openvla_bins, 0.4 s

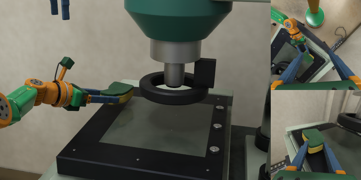R -74 19 1008, 74 6 67, 62 31 -72, 45. L -201 -207 956, -1 93 36, -50 -32 81, 80. Camera 425, 1 -93 -36

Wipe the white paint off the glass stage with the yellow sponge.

143 136 109 127 146 137 135 128 128 128 128 128 128 255
